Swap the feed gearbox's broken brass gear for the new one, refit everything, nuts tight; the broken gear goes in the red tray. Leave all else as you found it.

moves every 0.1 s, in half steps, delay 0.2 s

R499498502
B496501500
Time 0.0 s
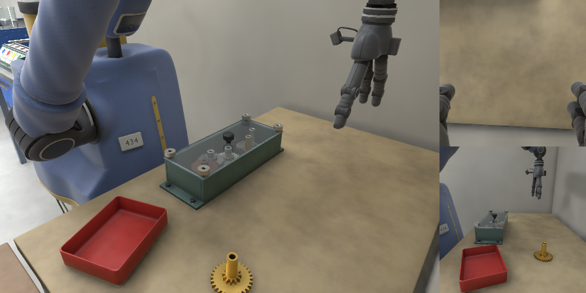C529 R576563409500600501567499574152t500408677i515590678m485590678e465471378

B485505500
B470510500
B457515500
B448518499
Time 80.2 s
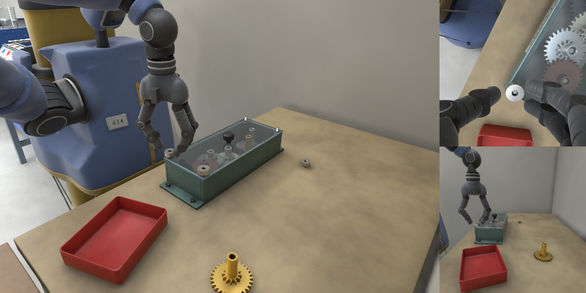C529 R468588412500600501596500472032t500472677i515526678m485527678e376487352

R499510502
R499510502e500502500
R501510504e501502498
R499498504e497506495
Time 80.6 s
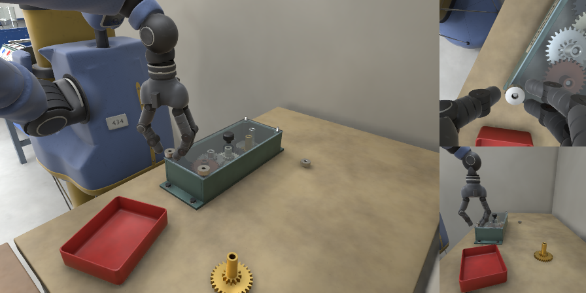C529 R468591412500600501596500473032t500472677i515526678m485527678e376488351

R499496502
hold
Ri500501500
hold
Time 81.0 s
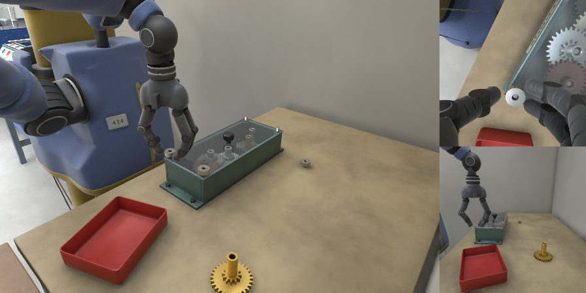C529 R468591412500600500596500472032t500472677i515526678m485527678e376488351

hold
R501496502t500502500i500498500m500497500
R501492502t500510500i500490500m500489500
Rt500503499i500498500m500497499
Rt500502500i500498500m500497499
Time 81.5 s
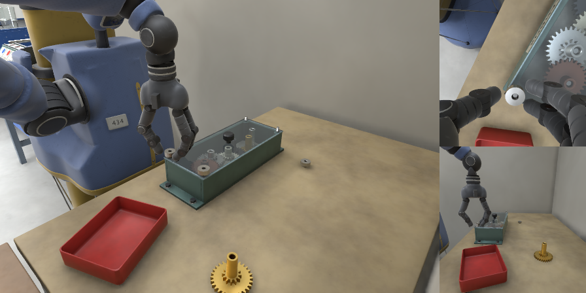C529 R468591412500600501596500472030t500474677i515526678m485525678e376488351

Ri500495500m500499500
Rt500499500i500495500m500501500
R501498504498496501500t500499500i500499500m500501500
R499498502498466501500t500508498i500495498m500494498
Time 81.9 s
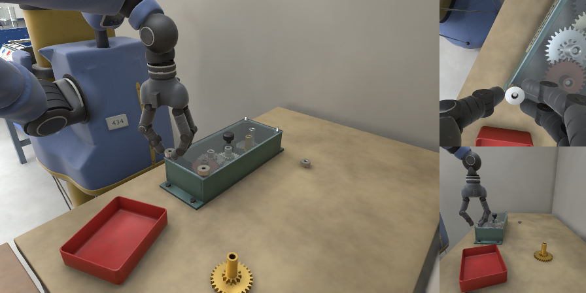C529 R468591412500600501596500472022t500477676i515521678m485521678e376488351

R499498502500428500500t500515495i500490496m500488496e494500500
R498498501501406502500t500521491i500484494m500483494
R500496500501402502500t500522490i500483493m500482493e494498502
R502498501500402500500t500525488i500480491m500479491
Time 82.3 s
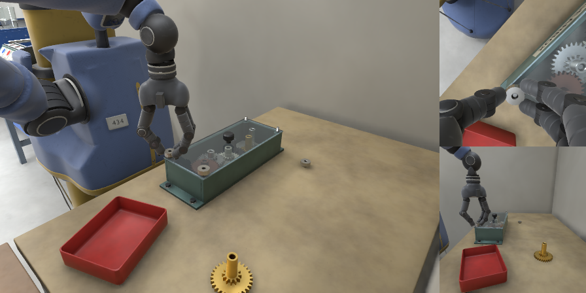C529 R468591411500600500600500506017t500480676i515519678m485520677e376487352

R501496502500402500500t500526487i500479491m500478491e492496502
R502496501500402500500m500479491
R502496501501400502500e495494503
R502496501501400502500
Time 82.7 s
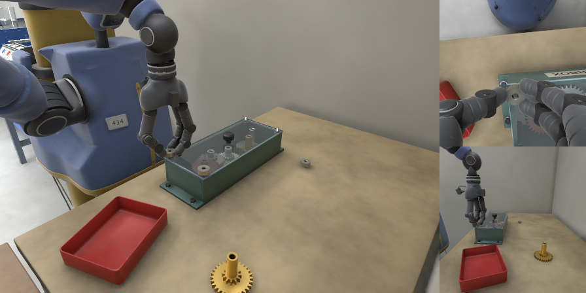C529 R468591411500600500572500570015t500481675i515518677m485519677e376486353

R503496503500402500500e493494506
R503496503502402499500
R503496505500402500500e495496503
R503496505500402500500
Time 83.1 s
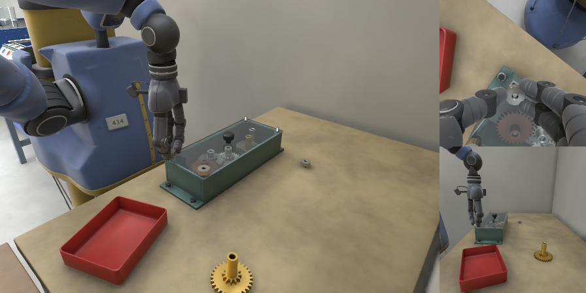C529 R468591411500600500508500600015t500481675i515518677m485519677e375485354

R502496506500400500500e495494505
R502496506501400502500
R502496506500402500500e495494505
R502496506502402499500
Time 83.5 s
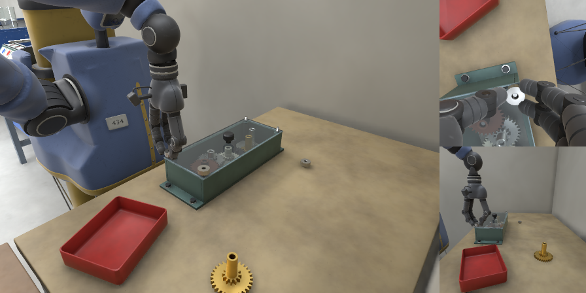C529 R469591411500600500441500581015t500481675i515518677m485519677e375483355

R500496506502402499500e493498504
R500496506501402502500
R500496508501402502500e496494507
R498496507500400500500e493496506
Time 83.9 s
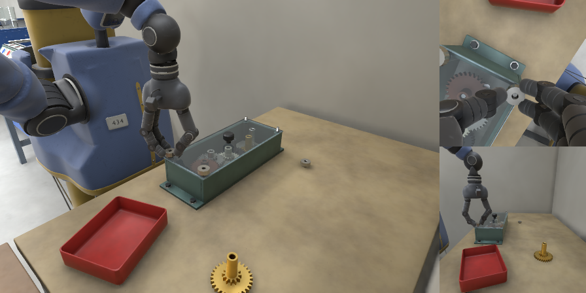C529 R469591411500600500403500522015t500481675i515518677m485519677e374482356

R498496507500402500500
R498496507500402500500e495496503
R498496507501402502500
R495496505501402502500e493496504
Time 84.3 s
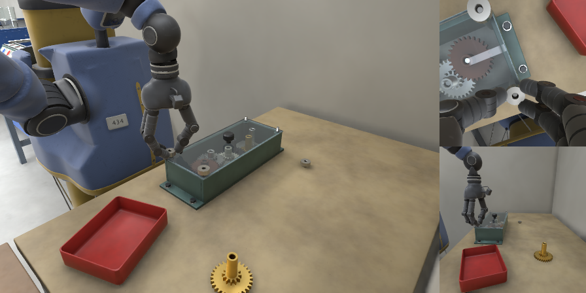C529 R469590412501600500408500461015t500481675i515518677m485519677e374480358

R495496505501402502500
R495496505500402500500e489496505
R495496503500400500500
R495496503500402500500e491496504
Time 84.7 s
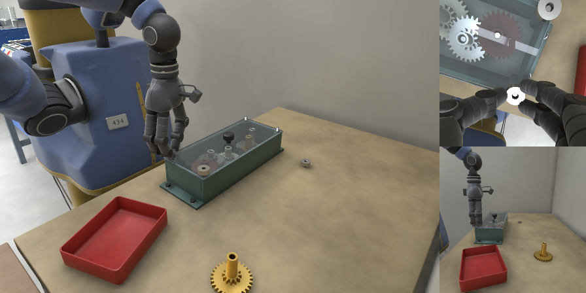C529 R469590412500600500464500407015t500481675i515518677m485519677e373479359

R497496503501402502500
R496496501501400502500e493494506
R496496501500402500500t500523489i500481492m500480492
R497496503500432500500t500511496i500491497m500491497
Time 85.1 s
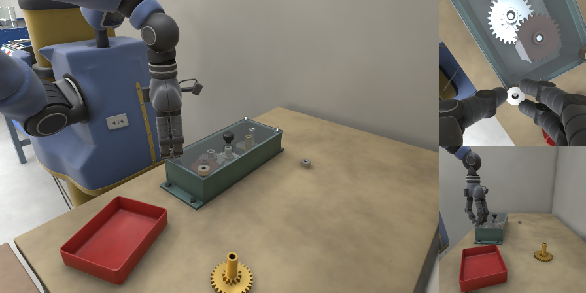C529 R468590412500600500526500403015t500481675i515518677m485519677e372478361

Rt500499500i500501500m500501500
R501496502498524501500t500498500i500501500m500501500e498500501
R501496504498570501500t500497500i500502500m500502500
R501496504500594500500t500497500i500503500m500503500e500506494
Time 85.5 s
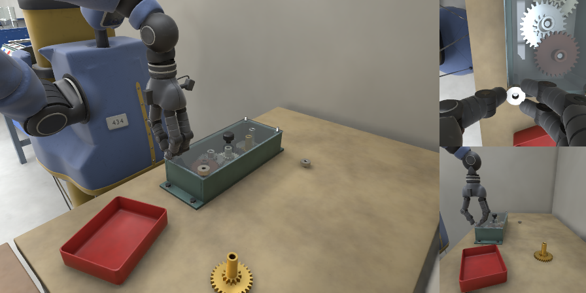C529 R468590412500600501567500425018t500480675i515520678m485521678e371477361

R502496501500600500500
R502496501499600498500i500502499m500501499
R503498503498598499500e504510491
R501498502498598501500t500499500i500502500m500501500
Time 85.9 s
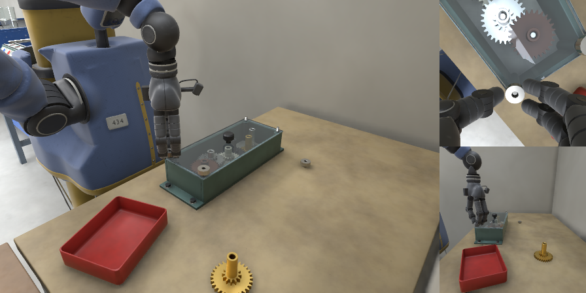C529 R468590412500600501507501400024t500477676i515523678m485524678e372478361

R503498503500600500500t500498501e502506493
R502498501499600498500t500497501
R501498502498598499500i500501501m500501501
R501498502500598500500e502510491
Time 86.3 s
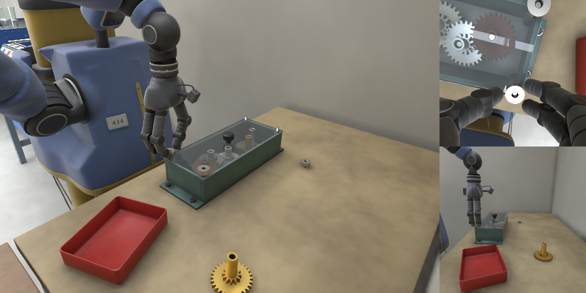C529 R469590412500600500439500421027t500475676i515524677m485524677e373479359

R502498499500600500500
R500498500500600500500e500508492
R500498500498598501500
R498498501498598501500e500508492
